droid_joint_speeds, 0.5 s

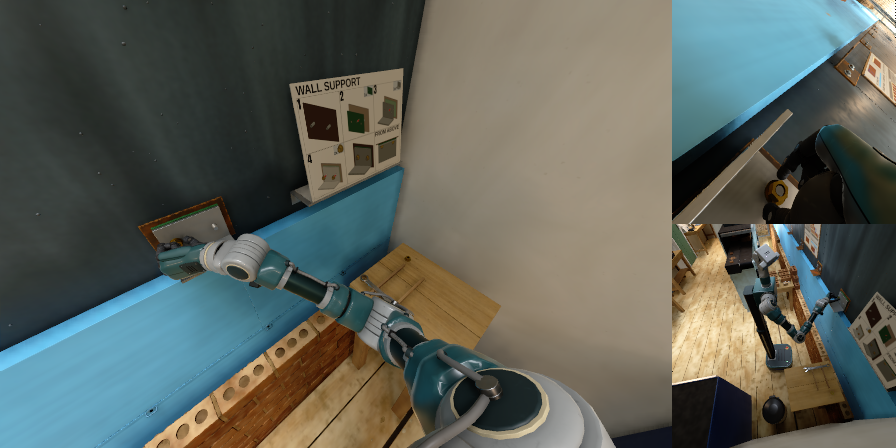R joints 37 18 -38 105 37 -41 -95, 644 68 1154, 99 16 -6, -17 96 -23, 16, tips 16 25 124, 17 67 125, 7 44 68, -10 40 61, -22 40 53. Torso joints 810. Base. Head -32 40. Camera 126 -49 1541, 65 -40 -65, -53 -85 0

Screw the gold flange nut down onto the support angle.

[0.75, -0.06, -0.75, -0.10, -0.36, -1.21, -0.62, 0.84, -0.002, 0.002, 0.000, -0.003, 0.001, -0.001, -0.002, -0.001, 0.009, 0.000, -0.001, 0.005, 0.002, -0.003, 0.009, 0.001, 0.000, 0.000, 0.000, 0.00, 0.00]
